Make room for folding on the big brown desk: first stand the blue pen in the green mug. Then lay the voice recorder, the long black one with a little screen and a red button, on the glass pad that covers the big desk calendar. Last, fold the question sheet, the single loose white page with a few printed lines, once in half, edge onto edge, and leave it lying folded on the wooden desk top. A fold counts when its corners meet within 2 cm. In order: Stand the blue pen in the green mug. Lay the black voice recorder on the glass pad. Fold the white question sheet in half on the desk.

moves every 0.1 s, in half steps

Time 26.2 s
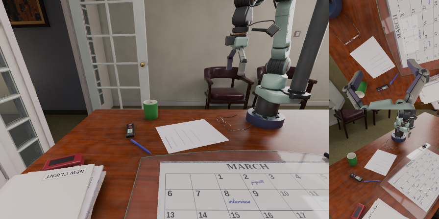C523 R553522375500600500495500400092e606459416

R500500500500500500460
R489508499500500503460
R470522500501502507460
R439544498502506514460
R411564496504508523471
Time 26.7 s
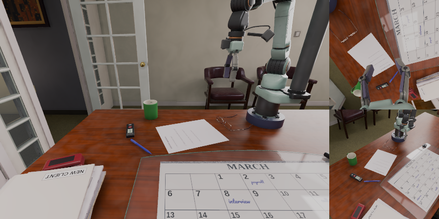C523 R548526375496600501493500400052e605460414

R390580497506510527500
R377588497507510532500
R373592499505510533500
R370594498505510533500
R370594498505510533500
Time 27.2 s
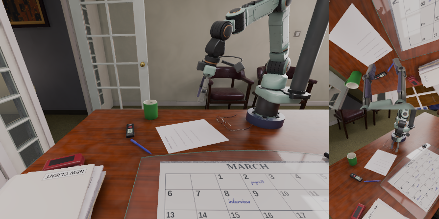C523 R525543374477597505486502401041e593469404

R370596498507510534500
R370596498507510534500
R371598497505510536500
R374600497505512536500
R376602496505512536500
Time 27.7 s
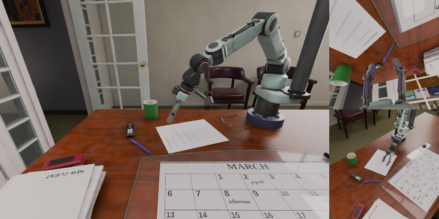C523 R500562374457589512479502402041e580487394

R380606498505512536500
R385610501507510534500
R406604500504510531500
R433592501504508526500
R459566499500504518500
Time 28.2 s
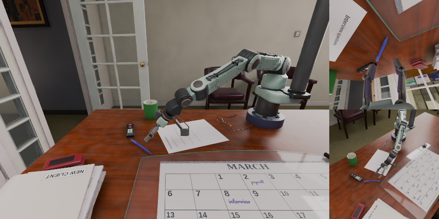C523 R482581374441579518471501404041e569515390

R480540499501502510500
hold
hold
hold
hold
R496514501
